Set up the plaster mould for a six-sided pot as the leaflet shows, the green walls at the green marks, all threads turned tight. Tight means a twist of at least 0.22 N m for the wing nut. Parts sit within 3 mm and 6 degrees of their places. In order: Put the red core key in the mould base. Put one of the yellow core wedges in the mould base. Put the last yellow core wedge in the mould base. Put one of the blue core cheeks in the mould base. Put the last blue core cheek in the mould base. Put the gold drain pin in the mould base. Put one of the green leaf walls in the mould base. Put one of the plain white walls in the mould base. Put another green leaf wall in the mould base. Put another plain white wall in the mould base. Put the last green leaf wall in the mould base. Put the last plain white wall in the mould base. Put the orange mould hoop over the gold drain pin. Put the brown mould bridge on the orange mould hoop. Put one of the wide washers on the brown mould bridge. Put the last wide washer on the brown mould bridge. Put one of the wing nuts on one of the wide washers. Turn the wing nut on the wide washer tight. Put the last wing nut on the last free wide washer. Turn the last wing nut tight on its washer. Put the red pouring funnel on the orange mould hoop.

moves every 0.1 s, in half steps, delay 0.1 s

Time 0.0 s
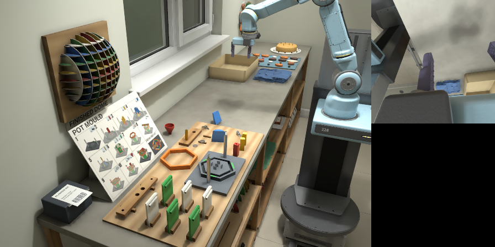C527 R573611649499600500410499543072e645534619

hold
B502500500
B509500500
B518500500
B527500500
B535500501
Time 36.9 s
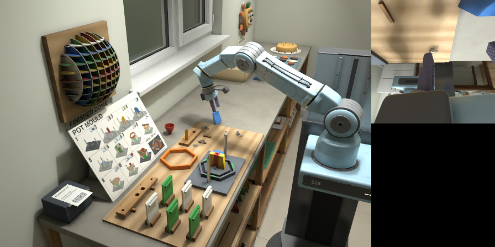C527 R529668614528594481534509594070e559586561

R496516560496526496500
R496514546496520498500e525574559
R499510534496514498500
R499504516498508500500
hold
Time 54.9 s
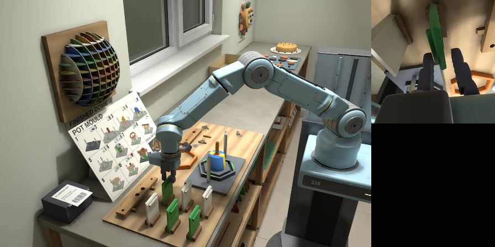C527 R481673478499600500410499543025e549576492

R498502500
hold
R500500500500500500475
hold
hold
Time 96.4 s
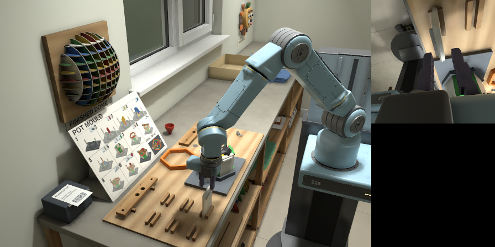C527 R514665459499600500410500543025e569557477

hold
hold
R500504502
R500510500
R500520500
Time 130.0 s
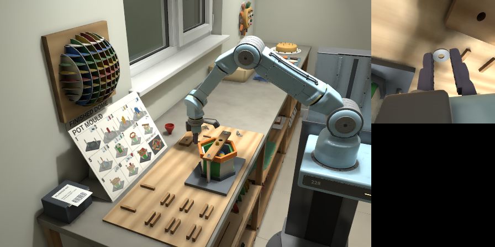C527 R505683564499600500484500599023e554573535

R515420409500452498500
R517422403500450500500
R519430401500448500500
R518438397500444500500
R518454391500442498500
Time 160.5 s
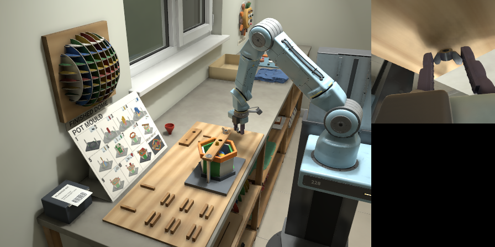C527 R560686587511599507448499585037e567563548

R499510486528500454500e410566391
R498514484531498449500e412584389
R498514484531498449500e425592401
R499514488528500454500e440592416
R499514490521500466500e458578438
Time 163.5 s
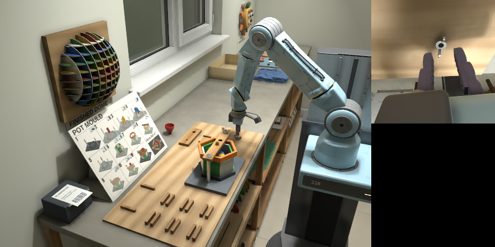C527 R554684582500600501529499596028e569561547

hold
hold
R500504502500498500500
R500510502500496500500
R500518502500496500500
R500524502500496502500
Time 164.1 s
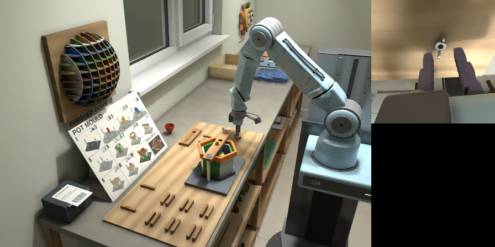C527 R554685582500600501528499596028e569561548

R500526502
R502522504
R502516502
R502508502
hold
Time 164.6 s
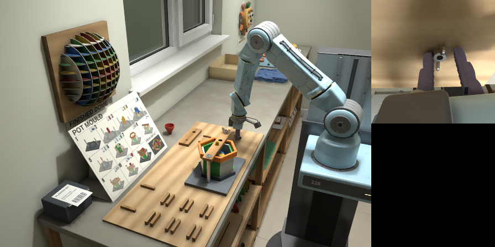C527 R554691583499600501526500597028e569565553

hold
R500502500500500500472
hold
hold
hold
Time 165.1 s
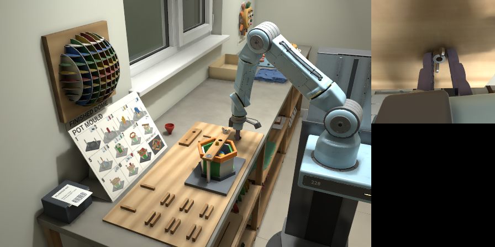C527 R554692583499600501526500597015e569566553

hold
hold
hold
hold
R497488494500496500500
R493476485500490500500
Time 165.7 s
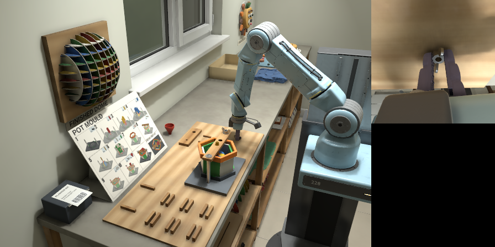C527 R554692583499600501526500597015e569566553

R487458471500482500500
R480442456500474498500
R472424439500464498500
R467416427500456500500
R465410422500454500500
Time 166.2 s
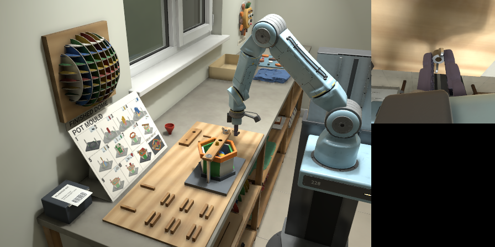C527 R550679573500600501506499600015e571556540

R465410420498454500500
R463412420498452500500e543452424
R463414420500452500500e547458432
R463422418500452500500
R462432416500450500500
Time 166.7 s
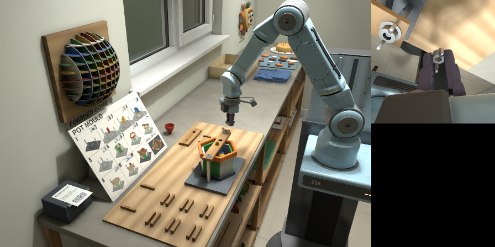C527 R540654552499600501463499593015e583541519

R458456412500446500500
R455480405500444500500
R453504399498440500500
R452522393498436500500
R450530393500436500500
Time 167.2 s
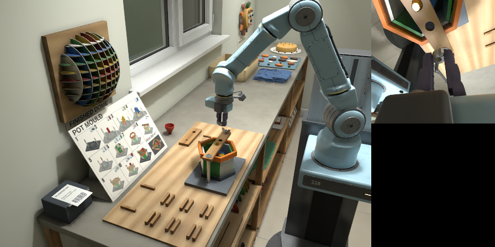C527 R529645526499600500421499562015e587538510

R452530395500438500500
R458530408500446500500
R467528427498456500500
R478522452498470500500
R488516473500484502500
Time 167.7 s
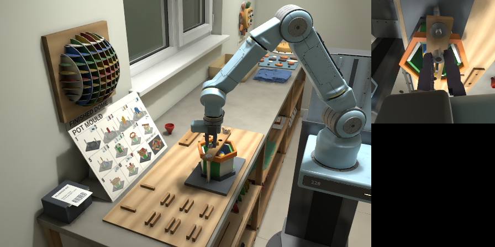C527 R518653500500600500401500513015e577545502

R495508489500494502500
hold
hold
hold
R500502500
R500506500500500498500
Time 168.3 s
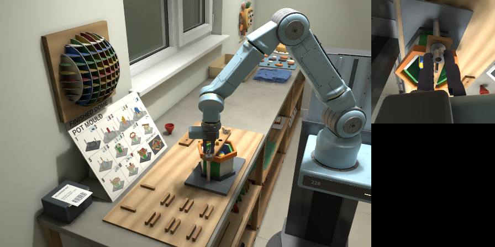C527 R516655497499600500400499505015e575546501

R500510500
R500510502
hold
hold
R500502502500500500511
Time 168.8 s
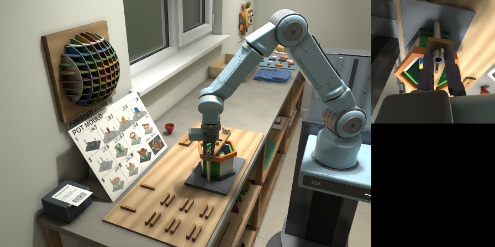C527 R516656497500600500400500505015e573547501

hold
hold
hold
R500500500
R502500500
R502492498
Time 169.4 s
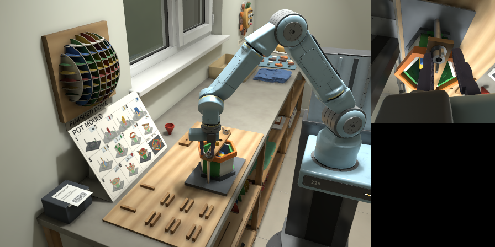C527 R516657497500600500400500505026e573547501

R502482498
R501476494500502500520
R499480490500504500500
R499488488500506502500
R501502488502506502500
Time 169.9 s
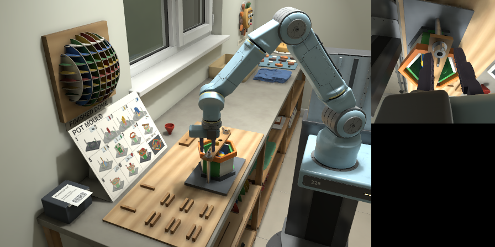C527 R517652496500600499400500507032e576545501

R501510492
R500514496
R500510500
hold
hold
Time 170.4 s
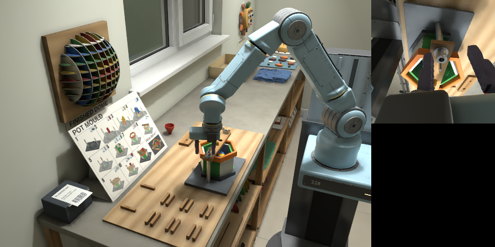C527 R517654494499600500400499509046e575546499

hold
R481498492498498500500
R465498489498494500500
R460500502500492500500
R464498521500492500500
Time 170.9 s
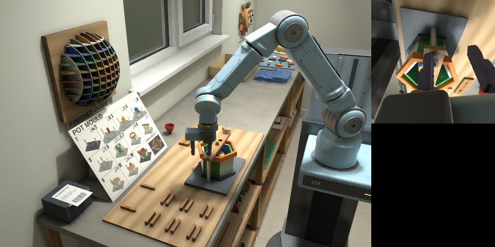C527 R512654492500600499400500506046e573548499

R481500536500494500500
R500500542500492500500
R521500534500492500500
R534500521500492500500
R542500500500492500500
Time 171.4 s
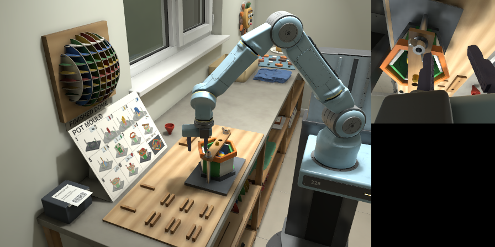C527 R511654501500600499400500499046e571549504

R538500481500492500500
R523500464500492500500
R502502456500492500500
R482500460500492498500
R464500475500492498500
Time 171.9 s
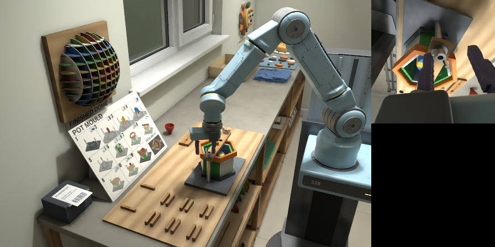C527 R516654494499600499400499492046e575546502

R458502498500492500500
R462500517500492502500
R479500534500494502500
R498500542500494502500
R517500538500492500500
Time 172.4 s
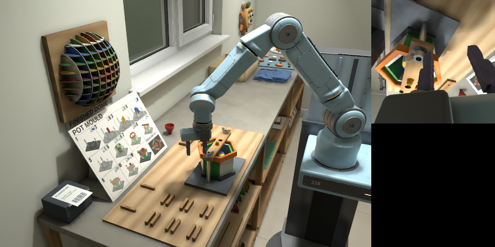C527 R509654496499600500401499485046e570550503

R534500525500492500500
R542500502500492500500
R540500484500492500500
R523500466500492500500
R506502456500492498500
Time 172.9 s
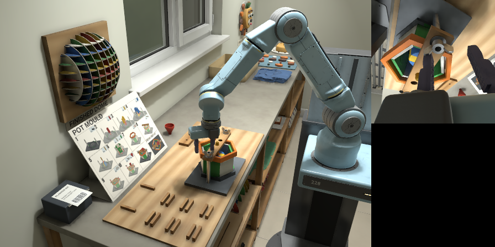C527 R517654499499600500403499478046e575546506

R484502460500492498500
R466502473500492500500
R460500496500492500500
R460500516500492500500
R475500534500494500500
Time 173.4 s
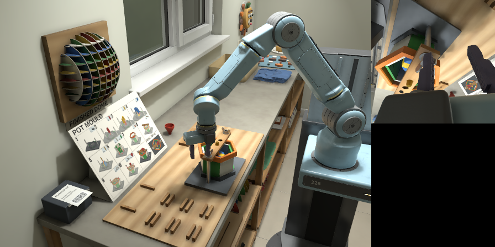C527 R511655492500600500405500470046e572549503

R496500542500494502500
R517500538500492502500
R534500525500492500500
R542500504500492500500
R540500486500492500500
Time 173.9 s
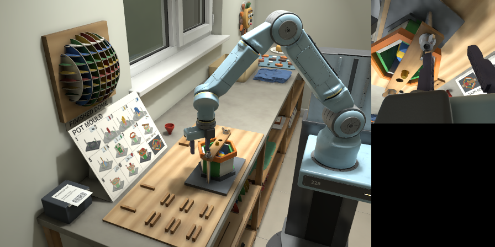C527 R513655501499600500407499464046e572548508

R525500466500492498500
R508502457500492498500
R486502458500492500500
R469502471500492500500
R461502492498492500500
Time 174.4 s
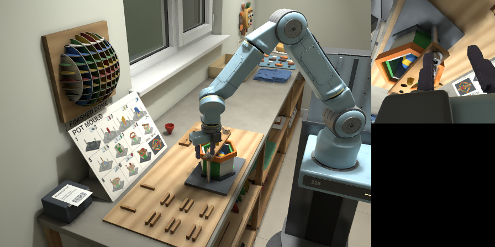C527 R515655493499600500410499457046e574547505

R459500510498492500500
R475500532500494500500
R492500541500492500500
R514500540500492500500
R531500529500492500500
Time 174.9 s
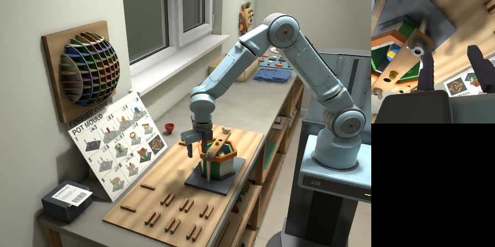C527 R509655498500600500413500450046e570550508

R540500506500492500500
R537500487500500500490
R524504480500542500500
R512506481500586500483
R501510484500610498500
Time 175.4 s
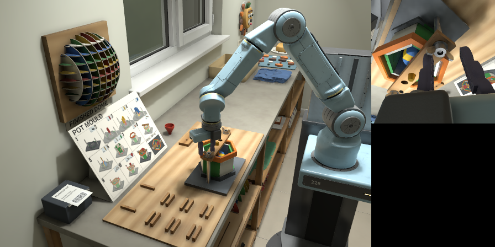C527 R517655498499600499406499466033e574546508

R495510487500614498481e493508447
R493508489500614500500
R493504491502612500500
R495504493502612500500
R493504493500612500500
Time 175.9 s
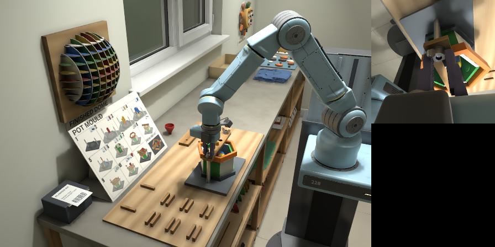C527 R516657496499600500424500565016e574548495

R492504495500600500500
R494504497500586500500
R494504497500566500500
R496504498500548498500
R496504498500528498500
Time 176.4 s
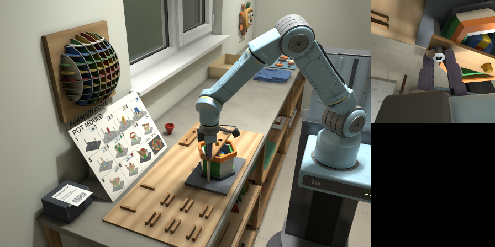C527 R515657495499600500490500599016e574550486

R498504500500512500500
hold
hold
R498504500500504500510
hold
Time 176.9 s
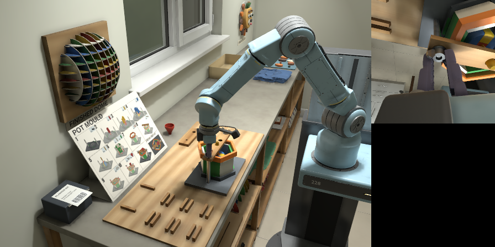C527 R514657495499600500497500600017e574550484

R498502500
hold
R500500500500498500500
R500500498500488500500
R500496496500480500500
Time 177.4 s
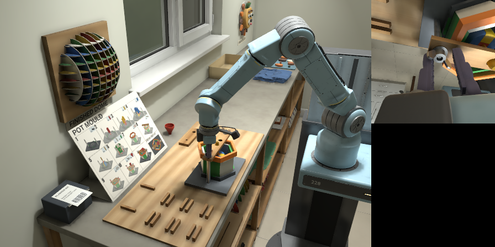C527 R514657495500600500497500600026e573551484

R500486498500484500500
R500474500
R497460508
R494450520500500502500
R484460543499500506500
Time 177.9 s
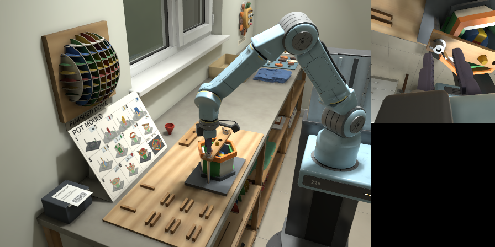C527 R514650495499600500488500599026e576548486

R474478564499502508500
R466506583499502508500
R461526599499500510500
R458536609499500512500
R457540611499502512500
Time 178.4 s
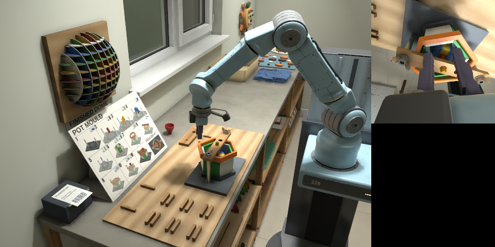C527 R505650516491600500488499599026e573548496

R457538611499502512500
R458538607499500512532
R458538609499500512500
R458538609499502512500
R457538611499502512500
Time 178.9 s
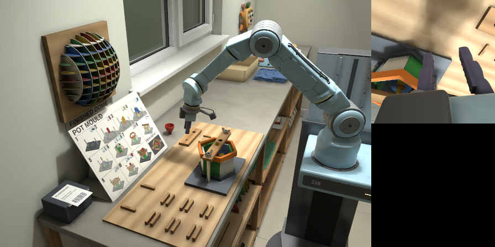C527 R493660546481598498489499599041e561558516

R458538609499502512500
R456538608499502514500
R456538608499502514500
R458538609499502512500
R458538607499502512500
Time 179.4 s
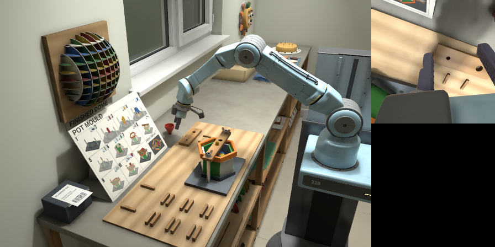C527 R482671576470595497491500600058e554574538

R461534597499502512500
R466528581499502510500
R477520554
R485512533500500504500
R493504515
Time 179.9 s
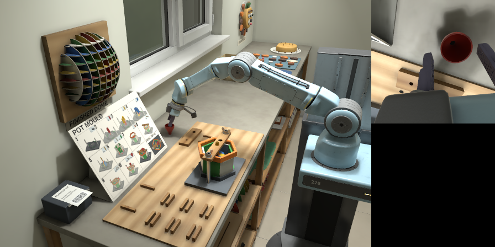C527 R473678597464593497492500600058e551594555

hold
hold
hold
R500506498
R500514498502502500500
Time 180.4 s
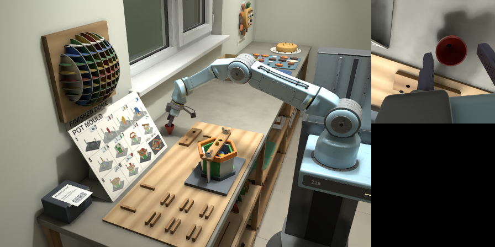C527 R473679598462593497492500600058e551596557

R500524500
R500528502
R500524502
R500514502
hold
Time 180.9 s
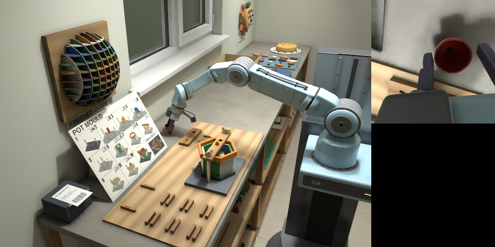C527 R473685598462593498493499600058e551599557

hold
R500500500500500500486
hold
hold
hold
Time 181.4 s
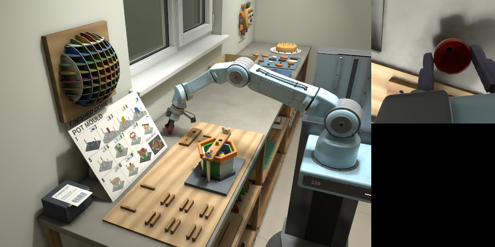C527 R473685599462593498493499600046e551600557

R500500500500500500497
hold
hold
R502490496500498500500
R507478491500492500500
R519462474500478502500e515452493
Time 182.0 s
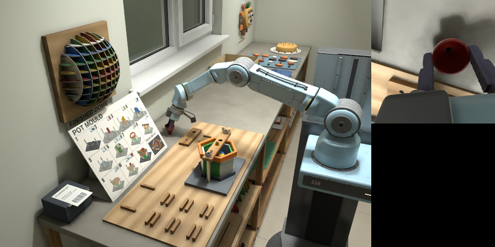C527 R473684598462593498492499600046e551599557

R534452455500464500500
R552446435500448500500
R566448420500434500500
R573450410500424498500
R575450405498420498500
